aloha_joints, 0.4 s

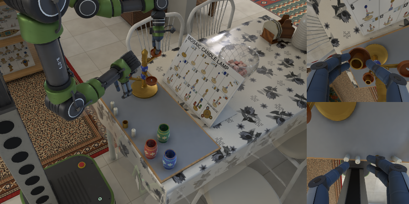R joints -23 -5 93 39 -79 100, 391 -17 916, 0 0 -100, 14 -99 0, 37, tips 0 -27 145, 12 27 146, -12 26 147. L joints -9 38 48 28 -96 72, 661 97 1003, 8 16 -98, -46 -87 -18, 33, tips 0 26 146, 12 -24 146, -12 -25 146. Torso joints 825. Base. Camera -51 -923 1892, 40 57 -72, 84 -54 3
[-0.164, 0.669, 0.838, 0.490, -1.674, 1.265, 0.27, 0.000, 0.026, 0.146, 0.012, -0.024, 0.146, -0.012, -0.025, 0.146, -0.397, -0.089, 1.623, 0.688, -1.377, 1.739, 0.29, 0.000, -0.027, 0.145, 0.012, 0.027, 0.146, -0.012, 0.026, 0.147, 0.825, 0.000, 0.000, 0.000]

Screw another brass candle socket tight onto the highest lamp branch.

[-0.162, 0.583, 0.978, 0.493, -1.366, 1.922, 0.26, 0.000, 0.026, 0.146, 0.012, -0.024, 0.146, -0.012, -0.024, 0.146, -0.396, -0.088, 1.622, 0.688, -1.377, 1.739, 0.29, 0.000, -0.027, 0.145, 0.012, 0.028, 0.146, -0.012, 0.026, 0.147, 0.825, 0.000, 0.000, 0.000]
